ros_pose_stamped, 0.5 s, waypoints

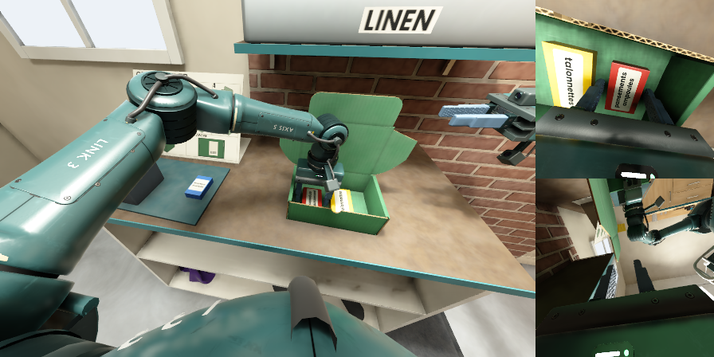R 517 -290 261, 3 100 -8, -100 3 -2, 32. L 473 -52 19, 0 0 -100, 4 100 0, 69. Base. Head 10 42. Camera 112 14 406, 73 13 -67, 17 -99 0
right_pose: {position: {x: 0.5171, y: -0.2896, z: 0.2613}, orientation: {x: -0.519, y: 0.522, z: 0.466, w: 0.491}}
right_gripper: {position: 0.0322}
left_pose: {position: {x: 0.4732, y: -0.0522, z: 0.0186}, orientation: {x: -0.018, y: -1.000, z: -0.002, w: 0.001}}
left_gripper: {position: 0.0688}
base: {forward: 0.0000, left: 0.0000, turn_left: 0.000}
head: {pan: 0.173, tilt: 0.733}

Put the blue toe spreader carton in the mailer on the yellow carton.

left_pose: {position: {x: 0.4736, y: -0.0482, z: 0.0886}, orientation: {x: -0.018, y: -1.000, z: -0.002, w: 0.001}}
